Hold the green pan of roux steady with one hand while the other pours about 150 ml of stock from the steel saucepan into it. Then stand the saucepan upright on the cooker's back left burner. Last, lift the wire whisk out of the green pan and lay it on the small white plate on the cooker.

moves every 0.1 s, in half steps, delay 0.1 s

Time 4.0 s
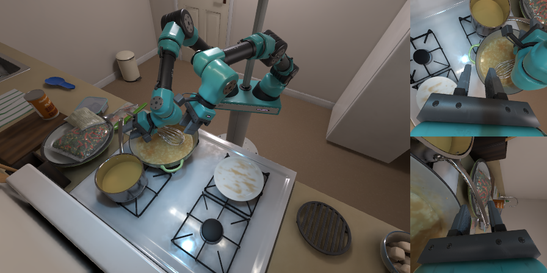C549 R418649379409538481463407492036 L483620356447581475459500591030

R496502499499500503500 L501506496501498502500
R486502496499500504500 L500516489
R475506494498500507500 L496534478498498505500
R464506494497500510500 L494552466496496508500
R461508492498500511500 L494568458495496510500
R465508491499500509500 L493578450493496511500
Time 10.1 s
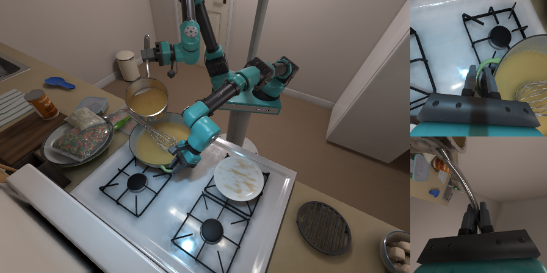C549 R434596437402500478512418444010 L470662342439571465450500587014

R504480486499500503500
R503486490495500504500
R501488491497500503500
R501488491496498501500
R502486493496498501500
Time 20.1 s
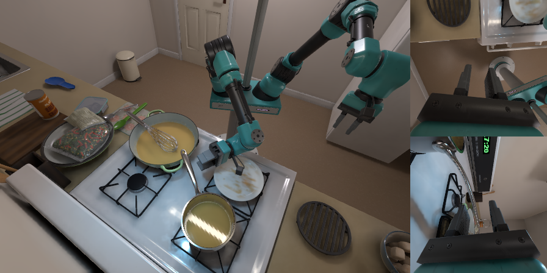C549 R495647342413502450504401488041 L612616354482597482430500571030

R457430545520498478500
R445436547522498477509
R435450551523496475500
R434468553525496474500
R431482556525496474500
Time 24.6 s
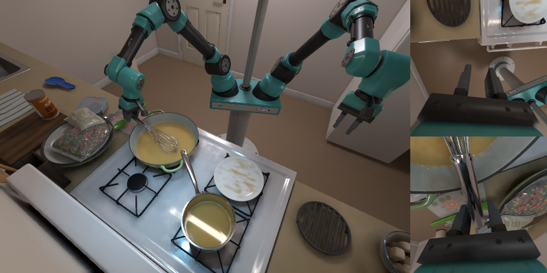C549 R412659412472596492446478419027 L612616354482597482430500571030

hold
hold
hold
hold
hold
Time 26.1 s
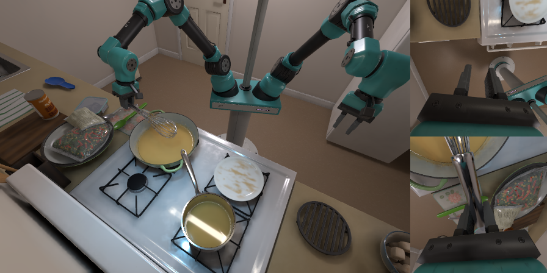C549 R414640411482597484444477420020 L612616354482597482430500571030

R522490490
R511496494
hold
R500500500
hold
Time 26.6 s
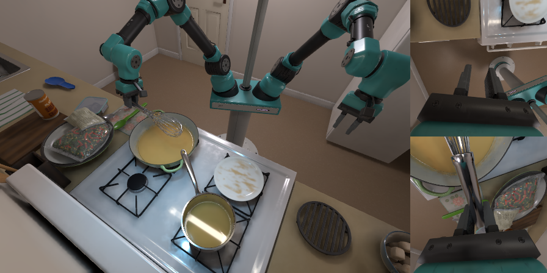C549 R419637408483597484444477420020 L612616354482597482430500571030

R502500499
R509500497499502498500
R522500490
R542500481497504497500
R562500472497504497500
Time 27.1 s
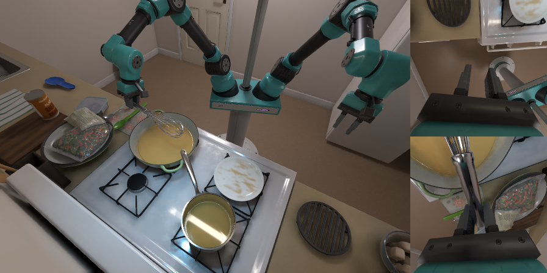C549 R423637407484597484443478421020 L612616354482597482430500571030

R580502463497506497500
R597504455496508495500
R600502454496508495500
R602502453496506495500
R602502453496506495500
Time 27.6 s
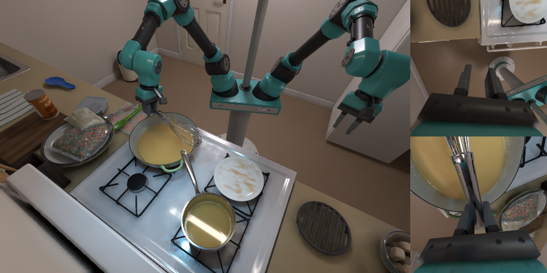C549 R447638396486597482437477426020 L612616354482597482430500571030

R602502453496508495500
R602502451496508495500
R600502452496508495500
R600502454496508495500
R602502453496508495500
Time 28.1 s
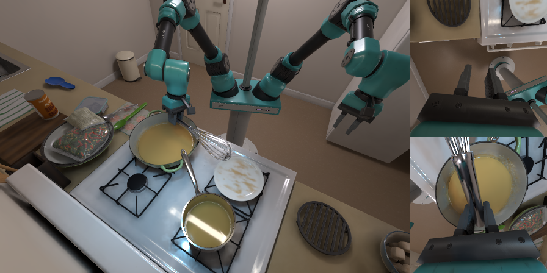C549 R472639384488597480431477431020 L612616354482597482430500571030

R600502454496506495500
R602504453496506495500
R598508455494508496500
R593516457494508496500
R571532466
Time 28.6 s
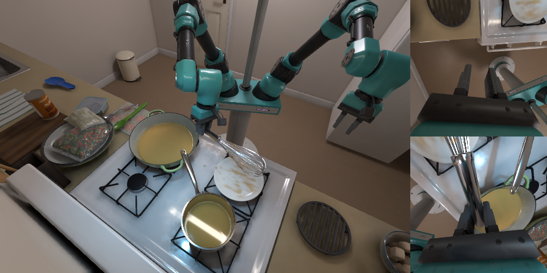C549 R499640371490597478425478437020 L612616354482597482430500571030

R546550480499502498500
R526564489499502498500
R511570494
R502572499
R500568500
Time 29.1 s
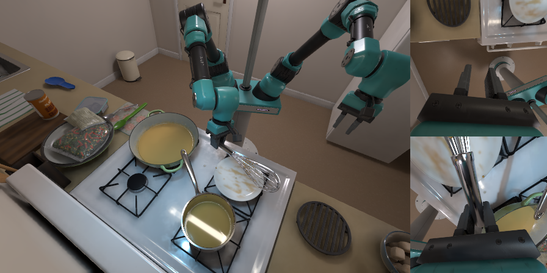C549 R511654366490597477423478440020 L612616354482597482430500571030

R500562500
R498548501
R498536501
R500528500
R502520499
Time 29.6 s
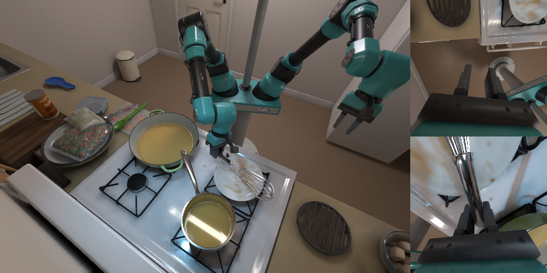C549 R511670366490597477423478440020 L612616354482597482430500571030

R500516500
R500510500
hold
hold
R500502500500500500522
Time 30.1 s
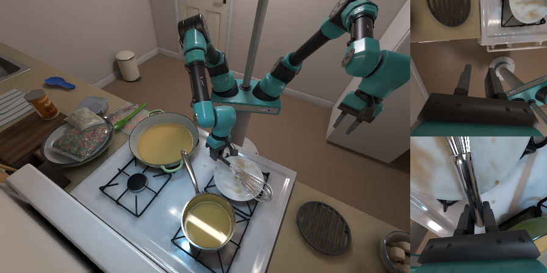C549 R511673366490597476423478440020 L612616354482597482430500571030

hold
hold
hold
R500498500
R501490504
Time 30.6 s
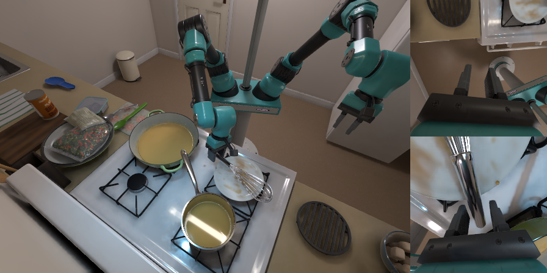C549 R511673366490597476423478440042 L612616354482597482430500571030

R502478506
R503462509
R505448513
R505440520501500502500
R500436523503502503500
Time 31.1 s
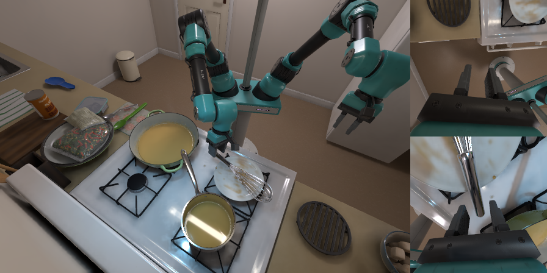C549 R511665368490597476423478440042 L612616354482597482430500571030

R490430533506502504500
R486422543508502504500
R482418551508502506500
R480420552509502507500
R483428546509502507500
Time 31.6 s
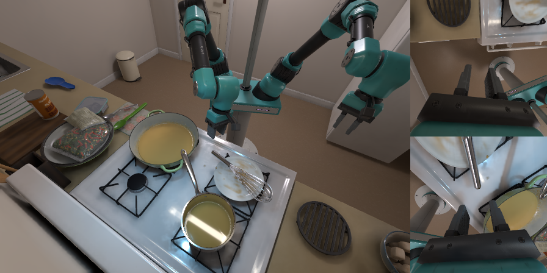C549 R509645378486597481423478440042 L612616354482597482430500571030

R485440537508502506500
R490460525506502504500
R493476515
R496490508
hold
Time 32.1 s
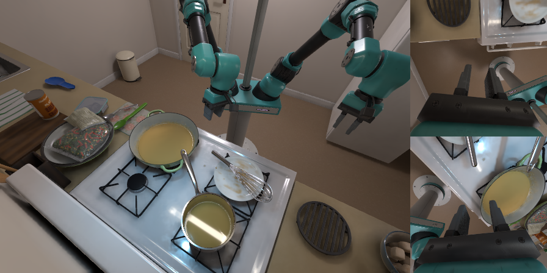C549 R506631387481597487423477440042 L612616354482597482430500571030

hold
hold
hold
hold
hold
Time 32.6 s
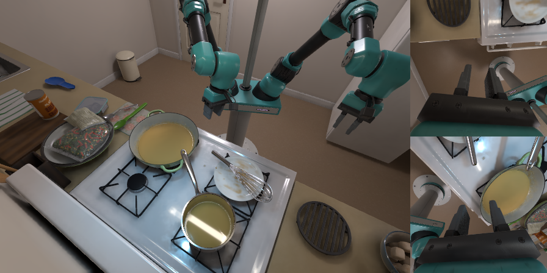C549 R505631387481597487423477440042 L612616354482597482430500571030

hold
hold
hold
hold
hold
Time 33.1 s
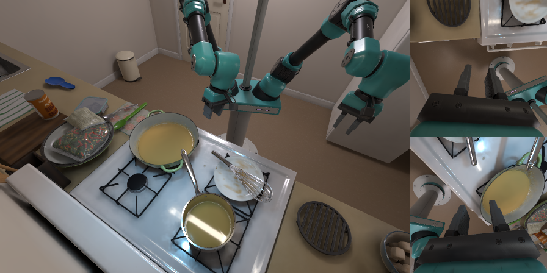C549 R505631387481597487423477440042 L612616354482597482430500571030

hold
hold
hold
hold
hold
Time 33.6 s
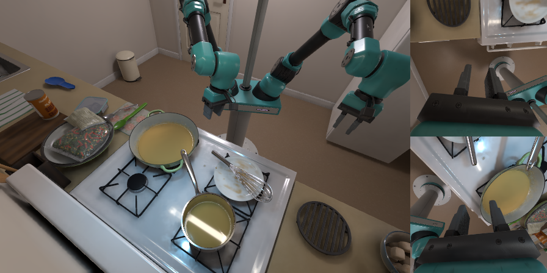C549 R505631387481597487423477440042 L612616354482597482430500571030

done
